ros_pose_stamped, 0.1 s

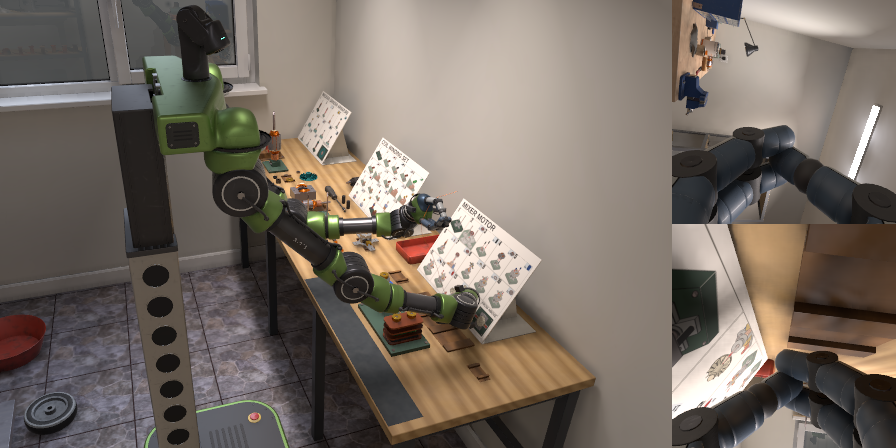R 730 -113 52, 4 84 -54, -98 -8 -20, 0, tips 0 2 142, 12 4 145, -12 4 145. L 643 -177 381, 5 -98 21, 12 22 97, 0, tips 0 0 143, 12 -2 145, -12 -2 145. Base. Camera -110 -1357 1074, 31 83 -47, 94 -34 3
right_pose: {position: {x: 0.7304, y: -0.1128, z: 0.0518}, orientation: {x: -0.677, y: 0.556, z: 0.287, w: 0.387}}
right_gripper: {position: 0.0000}
right_thumb: {thumb_x: 0.0000, thumb_y: 0.0023, thumb_z: 0.1418}
right_index: {index_x: 0.0115, index_y: 0.0036, index_z: 0.1450}
right_middle: {middle_x: -0.0115, middle_y: 0.0039, middle_z: 0.1455}
left_pose: {position: {x: 0.6431, y: -0.1770, z: 0.3806}, orientation: {x: 0.624, y: 0.060, z: -0.031, w: 0.778}}
left_gripper: {position: 0.0000}
left_thumb: {thumb_x: 0.0000, thumb_y: -0.0001, thumb_z: 0.1428}
left_index: {index_x: 0.0115, index_y: -0.0024, index_z: 0.1453}
left_middle: {middle_x: -0.0115, middle_y: -0.0024, middle_z: 0.1453}
base: {forward: 0.0000, left: 0.0000, turn_left: 0.000}

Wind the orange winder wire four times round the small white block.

right_pose: {position: {x: 0.7311, y: -0.1164, z: 0.0522}, orientation: {x: -0.674, y: 0.558, z: 0.286, w: 0.390}}
right_thumb: {thumb_x: 0.0000, thumb_y: 0.0181, thumb_z: 0.1320}
right_index: {index_x: 0.0115, index_y: -0.0111, index_z: 0.1376}
right_middle: {middle_x: -0.0115, middle_y: -0.0109, middle_z: 0.1379}
left_pose: {position: {x: 0.6427, y: -0.1808, z: 0.3805}, orientation: {x: 0.625, y: 0.060, z: -0.032, w: 0.778}}
left_thumb: {thumb_x: 0.0000, thumb_y: -0.0170, thumb_z: 0.1323}
left_index: {index_x: 0.0115, index_y: 0.0128, index_z: 0.1371}
left_middle: {middle_x: -0.0115, middle_y: 0.0128, middle_z: 0.1371}
